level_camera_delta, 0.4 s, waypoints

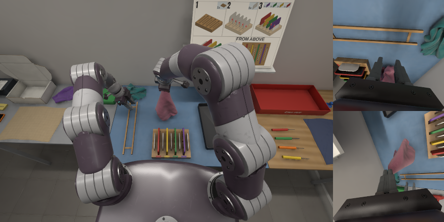R 0 551 504, 3 88 47, -16 47 -87, 1. L -213 750 521, 37 93 -3, 12 -2 99, 34. Base. Head 5 57. Camera 1672, 0 84 54, 100 0 0

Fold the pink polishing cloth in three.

R499492502501512507499 L500500500500500500500 B500500500 E501500
